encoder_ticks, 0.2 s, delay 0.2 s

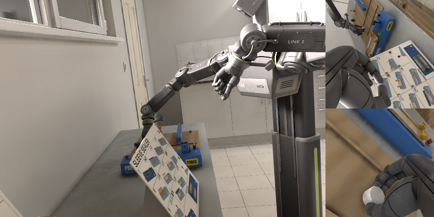R joints 53 73 -89 62 144 -52 -102, 430 -488 34, 0 0 -100, 51 86 0, 21, tips 13 21 104, 20 55 106, 5 54 105, -8 34 52, -17 33 47. L joints 124 76 -111 112 122 -64 -92, 471 268 368, 57 -2 -82, 34 92 21, 0, tips 15 -31 91, 16 -48 92, 6 -37 62, -8 -34 56, -18 -33 50. Torso joints 790. Base. Camera 1009 1031 535, -40 -90 -18, -90 42 -13
2647,2880,1034,2759,3691,1455,888,21,13,21,104,20,55,106,5,54,105,-8,34,52,-17,33,47,3455,2913,780,3327,3437,1316,998,0,15,-31,91,16,-48,92,6,-37,62,-8,-34,56,-18,-33,50,790,0,0,2048

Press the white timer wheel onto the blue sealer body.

2745,2993,1071,2944,3560,1397,1049,6,14,35,100,19,47,104,5,47,102,-9,34,50,-17,33,44,3455,2913,780,3327,3437,1316,997,0,15,-31,91,16,-48,92,6,-37,63,-9,-34,56,-18,-33,50,790,0,0,2048
